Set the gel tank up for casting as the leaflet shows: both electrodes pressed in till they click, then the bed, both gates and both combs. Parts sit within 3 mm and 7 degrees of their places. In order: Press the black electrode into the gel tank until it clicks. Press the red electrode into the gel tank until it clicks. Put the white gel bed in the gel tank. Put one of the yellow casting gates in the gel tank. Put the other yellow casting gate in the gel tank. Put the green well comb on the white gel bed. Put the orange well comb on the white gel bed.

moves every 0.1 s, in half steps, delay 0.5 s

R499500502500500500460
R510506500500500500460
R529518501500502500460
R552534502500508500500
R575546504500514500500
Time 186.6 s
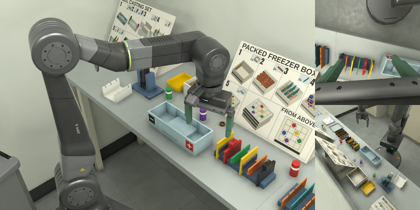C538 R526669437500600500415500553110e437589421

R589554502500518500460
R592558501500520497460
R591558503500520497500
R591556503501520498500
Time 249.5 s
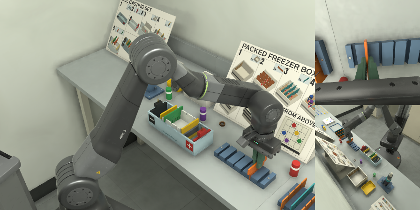C538 R568718444500600500435500576004e490609437

R459414534
R447430548501498498500
R435448557
R426468563503500500500
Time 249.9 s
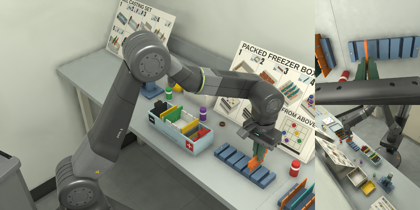C538 R567704445501600500435501576004e483605435

R424482566
R423492568
R422498570501500498500
R422500570
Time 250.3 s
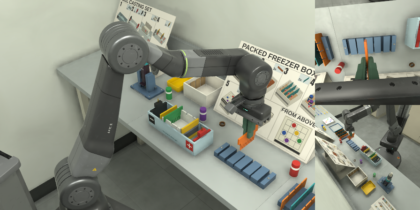C538 R556689455502600501435501576004e470598436

R423498568503500500500
R423498568503500500500
R421498567
R421500567501500498500
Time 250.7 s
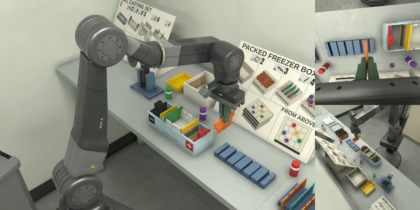C538 R539687471503600501435501576004e458594437

R426504567
R435522557503500500500
R450540543
R471544524
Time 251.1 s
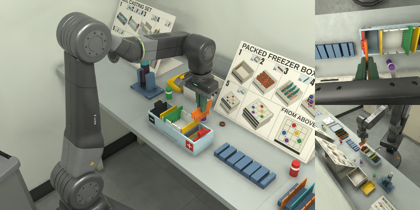C538 R522687486504600502435501576004e449592437

R489538509
R497522500
hold
hold
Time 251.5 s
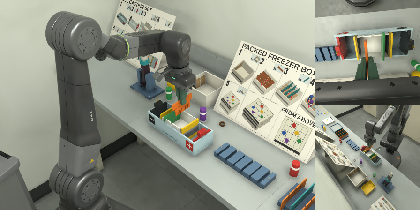C538 R508692498505600503435501576004e445592440

hold
R501520498500498500500
R503542500
R502540501
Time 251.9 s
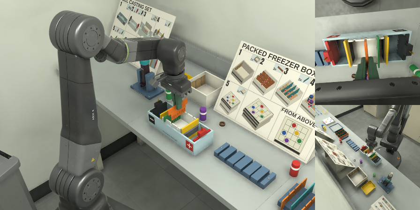C538 R507697500505600503435501576004e446593442

R502526501
R500516500
R500510500
R497506498
R498506496
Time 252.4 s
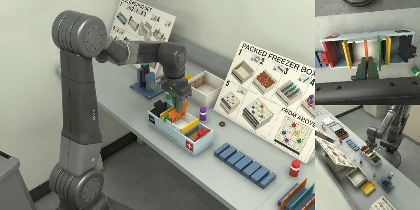C538 R507703500505600503434501576004e448594445

R500508497499500502500
R500512500497500505500
R502514501495500507500
R502512501495500504500
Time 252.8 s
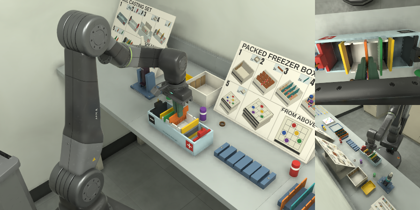C538 R507707500505600503434501576004e449594447

R500506500
hold
R498500499
hold
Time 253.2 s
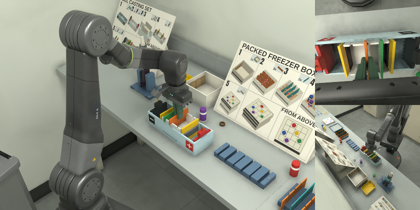C538 R507709500502600502434500575004e451596449

R498500499500500500514
R498500499500500500513
hold
hold
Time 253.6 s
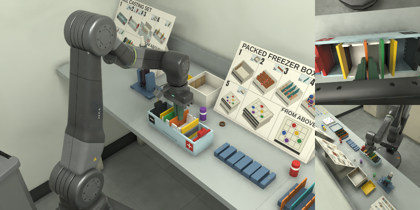C538 R508710500501600500434501575004e452596450

hold
hold
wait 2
R498482499
R498462499
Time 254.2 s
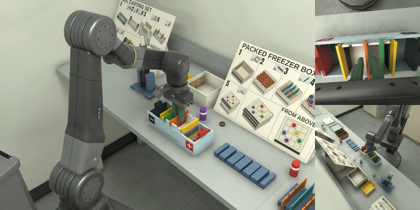C538 R508710500501600500434501575017e452596451

R500438497
R498420496500500500540
R493410493500500500540
R488408489500500500540
R486414488500500500540
R486424488500500500540
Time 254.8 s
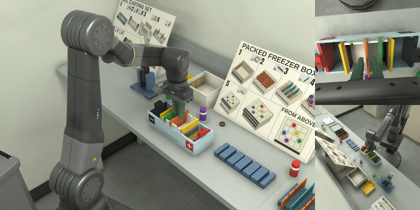C538 R508703500501600500434501575017e450595447

R488442489500500500540
R491462491499500502540
R495480497499500502540
R498494499500500500528
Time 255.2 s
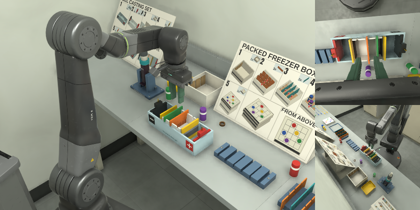C538 R506683498501600500434501575049e443591438

hold
hold
hold
hold
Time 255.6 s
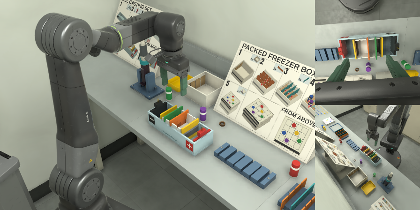C538 R504674497501600500434501575101e440590434

hold
hold
hold
hold
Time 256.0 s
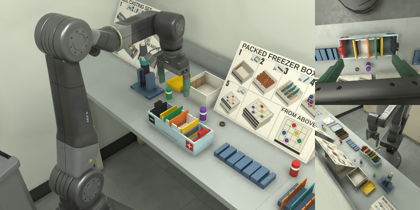C538 R504674497501600500434501575110e440590434

hold
hold
hold
hold
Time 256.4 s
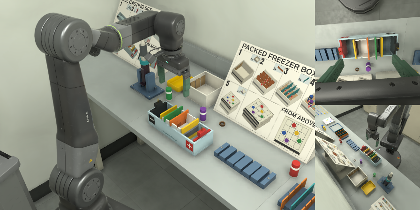C538 R504674497501600500434501575110e440590434

done
